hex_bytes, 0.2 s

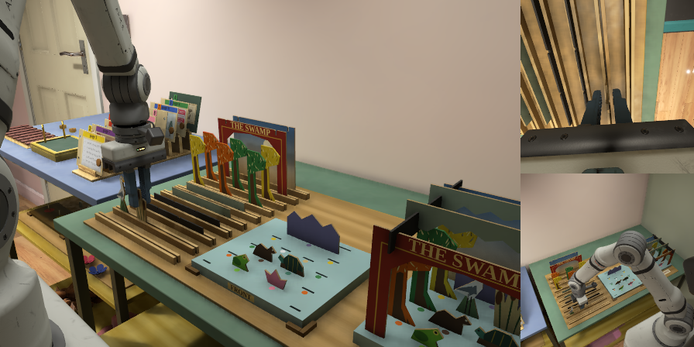R -241 343 810, 0 100 0, -68 0 -73, 16. Base. Camera 411, 0 34 94, 100 1 0

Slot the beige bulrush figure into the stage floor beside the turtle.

7FE80280C800800800D99800800800
